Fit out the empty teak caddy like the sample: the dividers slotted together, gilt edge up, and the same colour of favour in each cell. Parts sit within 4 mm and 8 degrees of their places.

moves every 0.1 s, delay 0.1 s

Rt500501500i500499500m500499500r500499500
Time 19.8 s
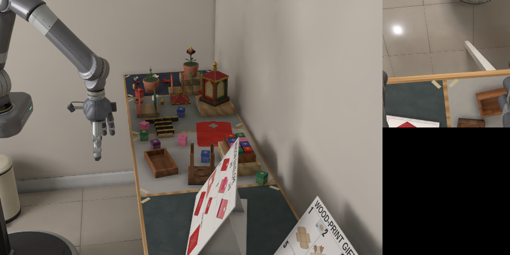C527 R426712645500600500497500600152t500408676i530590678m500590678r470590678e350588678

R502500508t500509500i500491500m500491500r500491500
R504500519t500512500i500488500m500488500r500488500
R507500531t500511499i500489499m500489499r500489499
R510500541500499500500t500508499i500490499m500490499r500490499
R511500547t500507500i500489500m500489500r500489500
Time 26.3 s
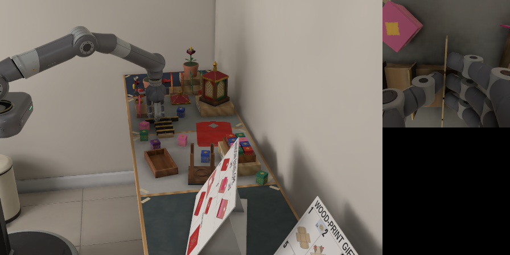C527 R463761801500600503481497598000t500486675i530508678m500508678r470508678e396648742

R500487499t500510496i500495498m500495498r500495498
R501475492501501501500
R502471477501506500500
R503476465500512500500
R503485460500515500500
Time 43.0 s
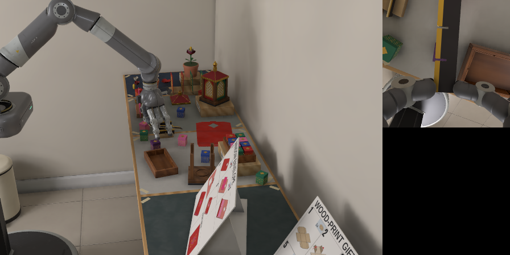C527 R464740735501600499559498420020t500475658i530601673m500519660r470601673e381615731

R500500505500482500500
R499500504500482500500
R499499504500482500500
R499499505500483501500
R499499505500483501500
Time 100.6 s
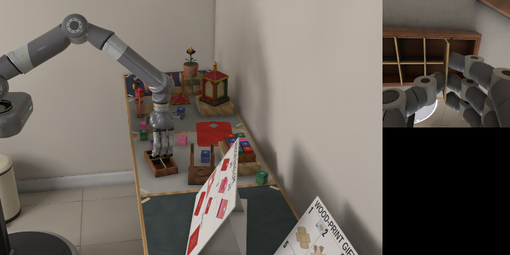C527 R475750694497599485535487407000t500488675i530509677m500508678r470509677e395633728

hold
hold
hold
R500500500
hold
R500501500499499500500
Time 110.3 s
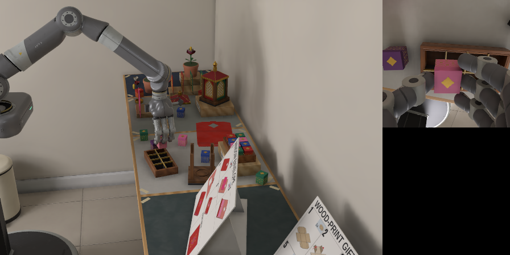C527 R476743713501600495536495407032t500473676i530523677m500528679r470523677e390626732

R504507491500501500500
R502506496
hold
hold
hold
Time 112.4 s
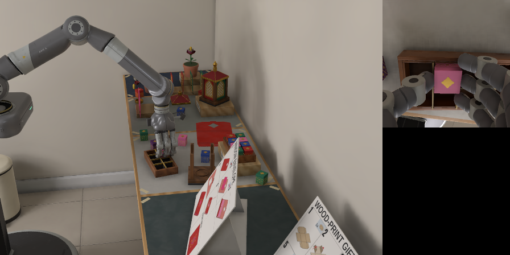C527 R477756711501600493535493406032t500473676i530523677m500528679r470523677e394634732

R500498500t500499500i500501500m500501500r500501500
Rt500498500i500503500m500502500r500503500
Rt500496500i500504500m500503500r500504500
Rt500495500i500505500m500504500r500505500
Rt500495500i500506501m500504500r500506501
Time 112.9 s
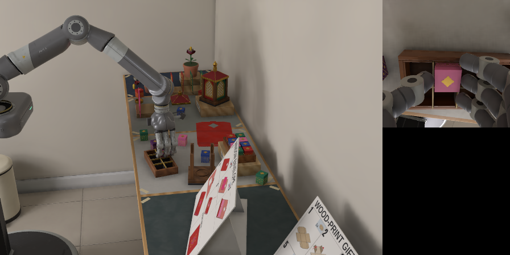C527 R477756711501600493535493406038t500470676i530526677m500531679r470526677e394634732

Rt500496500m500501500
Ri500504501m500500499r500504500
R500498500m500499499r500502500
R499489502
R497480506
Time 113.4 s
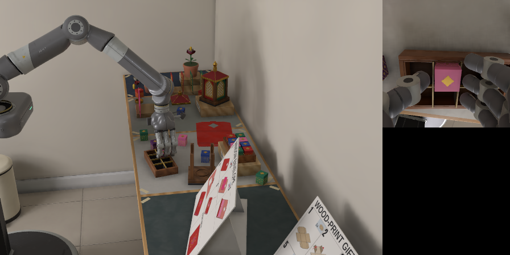C527 R477754711501600494535493406044t500466676i530532678m500532678r470532678e393633732

R490480520500502500500
R483487534501504501500
R480494543501505501500
R479497545500505500500
R478499545500505500500
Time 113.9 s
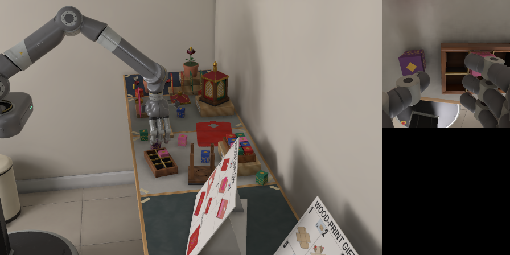C527 R469748727501600495529495404044t500466676i530532678m500532678r470532678e386627738

R478500545501506500500
R479501543501506500500
R480500540501505500500e482499522
R483500536501504500500
R485502531501504500500
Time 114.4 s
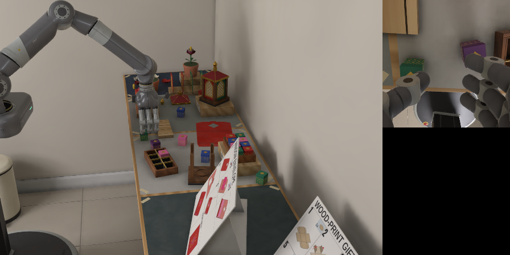C527 R457747751501600496519496402044t500466676i530532678m500532678r470532678e375624751

R488504524
R491504519501501500500
R494506512501501500500
R497507506
hold
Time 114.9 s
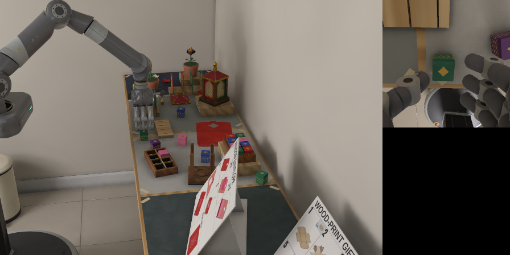C527 R452750761501600497515497401044t500466676i530532678m500532678r470532678e370625757

hold
hold
hold
R499507500
R499514500499500501500
R499516500
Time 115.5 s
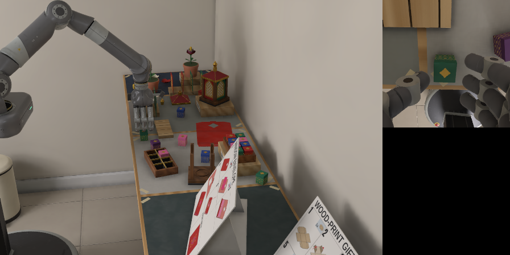C527 R451752762501600497515497401044t500466676i530532678m500532678r470532678e370626758

R500513500
R500509499
R500506500
hold
hold
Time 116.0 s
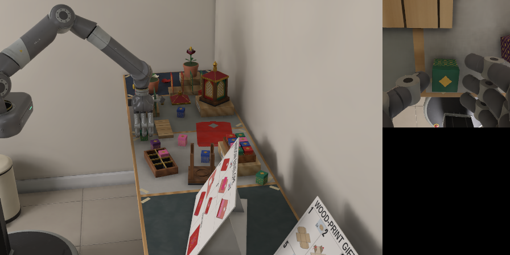C527 R451758762500600496515496401044t500466676i530532678m500532678r470532678e372630759

hold
R500501499t500505500i500495500m500495500r500495500
hold
R500501500501500499500t500505500i500495500m500495500r500495500
Rt500505500i500495500m500495500r500495500
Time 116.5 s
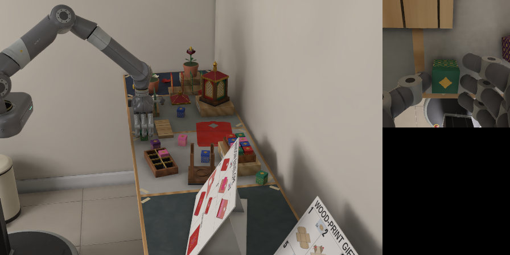C527 R451759762500600496515496401036t500469676i530528678m500529678r470528678e373630759

Rt500503500i500498500m500499500r500499500
Rt500505498i500498499m500498499r500499499
Rt500506498i500498499m500497499r500499499
R500500500m500496499
R500498500t500505499i500498500m500494499r500497500
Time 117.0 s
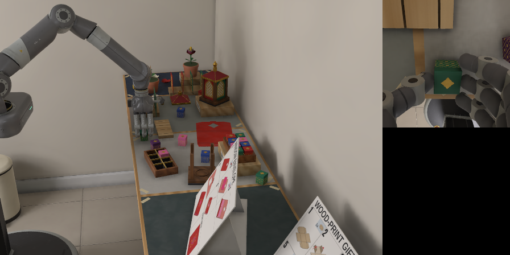C527 R451759762501600497515497401033t500473675i530524677m500528678r470525677e372630759

R500488499
R501477495
R505469485500499500500t500505499i500499500m500492498
R508468472499498500500i500499500r500499500
R512476461499497500500
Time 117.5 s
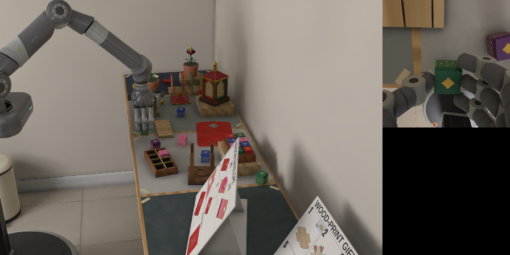C527 R453748757501600497516497401032t500473675i530523677m500529678r470522677e371624756

R514484455500496501500
R515492452500496501500
R515497451499496500500
R514499451499496500500
R514499451499495500500
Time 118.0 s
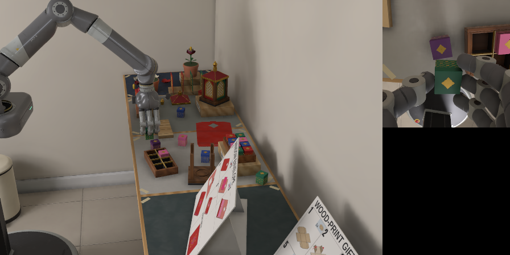C527 R461742732501600496524496403032t500473676i530522677m500529678r470522677e377619744

R515500450499495500500
R515500451499496499500
R514500453500496499500e515505479
R513500456500496500500e514506480
R511501461499497500500
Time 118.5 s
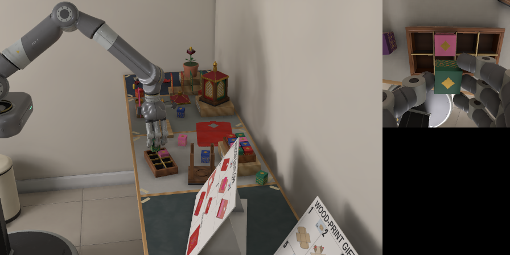C527 R470742702502600495533495406032t500473676i530522677m500529678r470522677e388621728

R510501466499498499500
R507503473
R506505479500499500500
R504507487
R502507494
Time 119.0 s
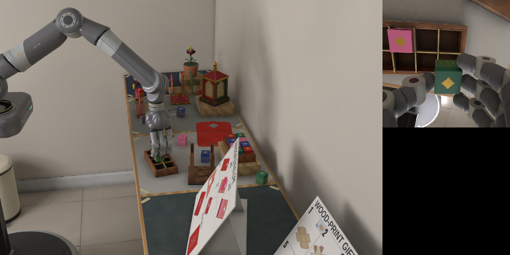C527 R474744689502600495535494407032t500473676i530522677m500529678r470522677e392624721

R501504498
hold
hold
hold
R499503501498500500500
R499507502497500500500
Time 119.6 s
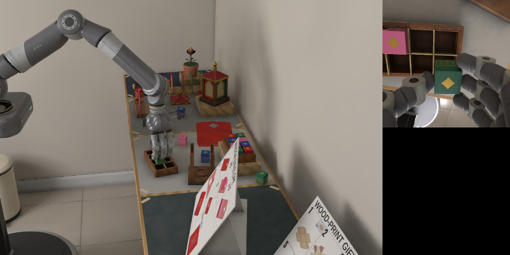C527 R475746688502600494535494407032t500473676i530522677m500529678r470522677e394626721

R499509502
R500509500
R500509499
R500509500
R500511501
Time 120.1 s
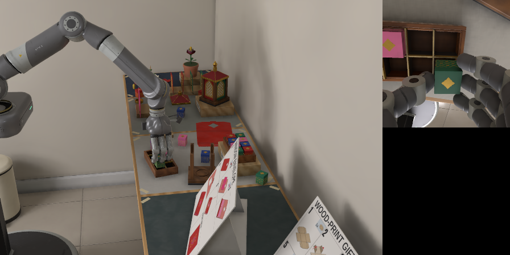C527 R474751688502600492535492407032t500473676i530522677m500529678r470522677e395629722

R500513500
R500512500
R500509500i500499500m500491498
R500504500
hold
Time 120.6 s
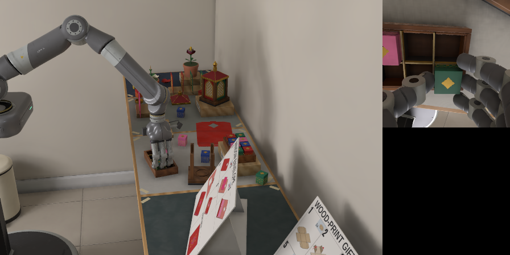C527 R474757688502600492535492407032t500473676i530522677m500528678r470522677e397632722

hold
R499500500
Rt500503499m500495499
R500498500t500501500m500499500
Rt500499500i500502500m500501500r500502500
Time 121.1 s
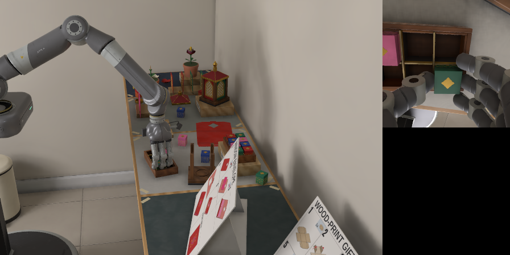C527 R474757688502600492535492407032t500473676i530521677m500528679r470522677e397631722

Rt500497500i500503500m500503500r500503500
Rt500496500i500505500m500504500r500505500
Rt500493500i500509500m500506499r500508500
Rt500495500m500503499
Ri500506501m500500499r500505501
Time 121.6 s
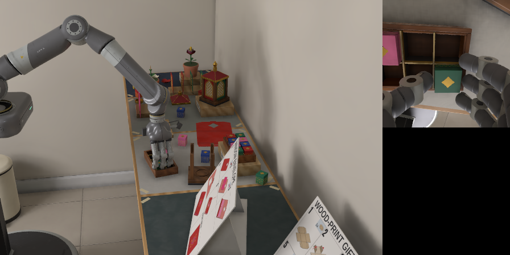C527 R474756688502600492535492407041t500469676i530526677m500533679r470527677e397631722

Rt500498500m500498500r500503501
R500494501
R501483503i500501500
R505477512501502499500
R512482529502507497500
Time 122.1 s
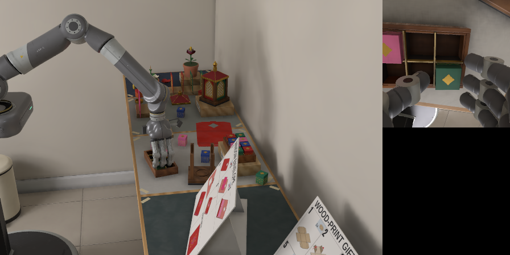C527 R475753689502600492535492407044t500465676i530532678m500533678r470532678e395629722

R519490542502510495500
R524497546502512494500
R530499542502513493500
R538500533502513493500
R545501522502513493500
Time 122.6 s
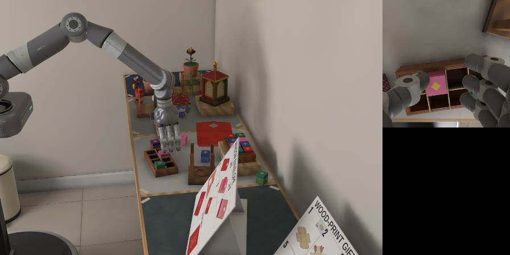C527 R486747710510599495516493402044t500465676i530532678m500533678r470532678e393632732

R548501508502513492500
R547500498502512492500
R542500493502511493500
R536502490501509494500
R529504491500505496500
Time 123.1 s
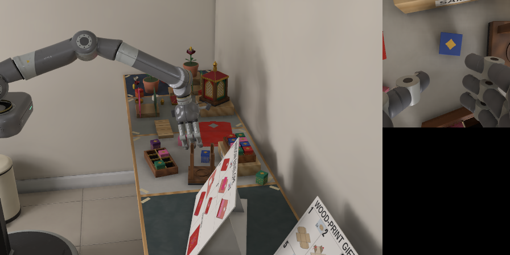C527 R513748715522597494489496401044t500465676i530532678m500533678r470532678e404655727

R521505493500503497500
R512507495
R505506498500501498500
R502503500
hold
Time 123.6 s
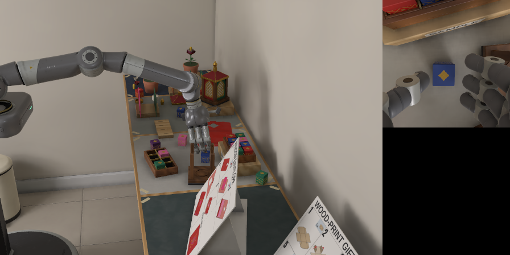C527 R521751713525597493485496401044t500465676i530532678m500533678r470532678e407663722

R500500499
hold
R500503500501499500500
R500509500501498500500
R500514500500498500500
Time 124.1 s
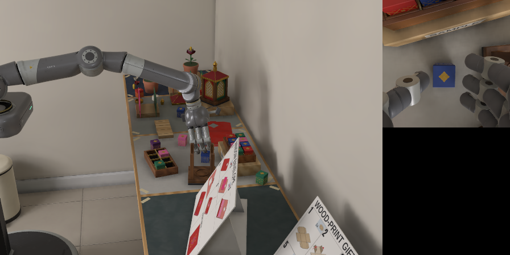C527 R521751713525597493485497401044t500465676i530532678m500533678r470532678e407663722

R500514500500498500500
R500512500
R500508499
R500505500
hold
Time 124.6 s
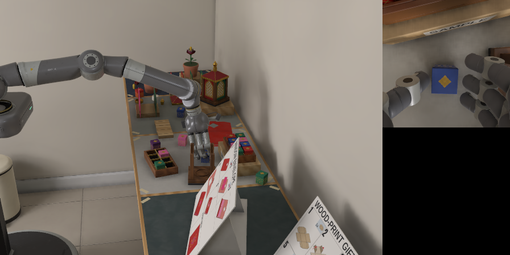C527 R521758713525597494488497401044t500465676i530532678m500533678r470532678e408666721

hold
hold
R500501500t500505500i500495500m500495500r500495500
hold
R499501500t500505500i500495500m500495500r500495500
R499500500499500500500t500505500i500495500m500495500r500495500
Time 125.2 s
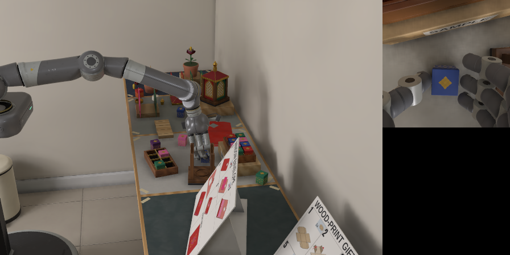C527 R521759713525597494488497401037t500469676i530529678m500529678r470528678e408667721

R500500501t500502500i500499500m500499500r500499500
Rt500504498i500498499m500498499r500498499
Rt500506498i500498499m500496499r500498499
hold
R500498499t500505499i500498500m500494499r500498500
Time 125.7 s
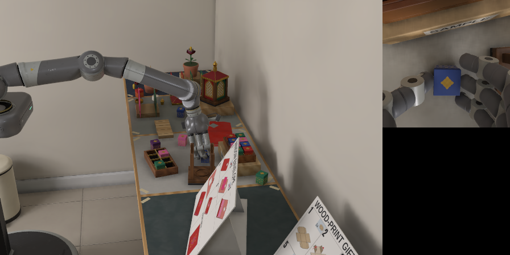C527 R521759713525597493488496401032t500472675i530525677m500528678r470524677e408667722

R498488499
R496477499r500498500
R487470500500497500500t500505499i500499500m500493498
R476470498500494500500i500499500
R468476497499492500500e480450519
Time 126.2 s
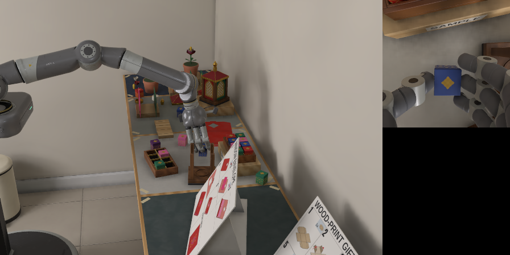C527 R517749712526596494491497400032t500473675i530523677m500528679r470522677e405657725

R462484496499490501500e478454515
R458490496499488501500
R453494495499487501500
R449497495499488501500
R451500495499488501500
